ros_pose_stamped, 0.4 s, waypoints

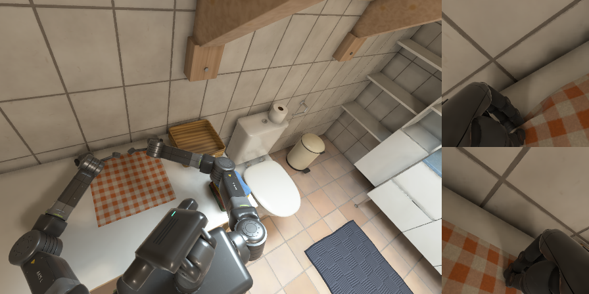R 657 -131 16, 6 -7 -100, 97 -23 7, 0, tips 14 44 125, 22 50 125, 4 48 126, -13 47 122, -28 49 110. L 664 147 14, 7 2 -100, -98 -18 -8, 0, tips 16 -42 122, 20 -57 125, 4 -57 125, -12 -53 122, -28 -54 109. Base. Camera -13 90 994, 45 -46 -76, -48 -85 23
right_pose: {position: {x: 0.6572, y: -0.1311, z: 0.0161}, orientation: {x: 0.785, y: 0.618, z: 0.002, w: 0.046}}
right_gripper: {position: 0.0000}
right_thumb: {thumb_x: 0.0141, thumb_y: 0.0437, thumb_z: 0.1252}
right_index: {index_x: 0.0219, index_y: 0.0499, index_z: 0.1254}
right_middle: {middle_x: 0.0038, middle_y: 0.0482, middle_z: 0.1259}
right_ring: {ring_x: -0.0128, ring_y: 0.0474, ring_z: 0.1217}
right_little: {little_x: -0.0278, little_y: 0.0486, little_z: 0.1095}
left_pose: {position: {x: 0.6641, y: 0.1469, z: 0.0144}, orientation: {x: -0.766, y: 0.641, z: -0.023, w: 0.030}}
left_gripper: {position: 0.0000}
left_thumb: {thumb_x: 0.0156, thumb_y: -0.0420, thumb_z: 0.1222}
left_index: {index_x: 0.0205, index_y: -0.0570, index_z: 0.1246}
left_middle: {middle_x: 0.0038, middle_y: -0.0569, middle_z: 0.1247}
left_ring: {ring_x: -0.0125, ring_y: -0.0526, ring_z: 0.1219}
left_little: {little_x: -0.0280, little_y: -0.0545, little_z: 0.1092}
base: {forward: 0.0000, left: 0.0000, turn_left: 0.000}

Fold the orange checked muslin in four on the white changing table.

right_pose: {position: {x: 0.6569, y: -0.1312, z: 0.0219}, orientation: {x: 0.785, y: 0.618, z: 0.001, w: 0.046}}
right_thumb: {thumb_x: 0.0161, thumb_y: 0.0557, thumb_z: 0.1212}
right_index: {index_x: 0.0209, index_y: 0.0438, index_z: 0.1234}
right_middle: {middle_x: 0.0040, middle_y: 0.0460, middle_z: 0.1241}
right_ring: {ring_x: -0.0128, ring_y: 0.0494, ring_z: 0.1217}
right_little: {little_x: -0.0278, little_y: 0.0506, little_z: 0.1095}
left_pose: {position: {x: 0.6642, y: 0.1469, z: 0.0137}, orientation: {x: -0.766, y: 0.641, z: -0.023, w: 0.030}}
left_thumb: {thumb_x: 0.0159, thumb_y: -0.0480, thumb_z: 0.1201}
left_index: {index_x: 0.0202, index_y: -0.0512, index_z: 0.1227}
left_middle: {middle_x: 0.0039, middle_y: -0.0551, middle_z: 0.1236}
left_ring: {ring_x: -0.0125, ring_y: -0.0531, ring_z: 0.1219}
left_little: {little_x: -0.0279, little_y: -0.0550, little_z: 0.1092}
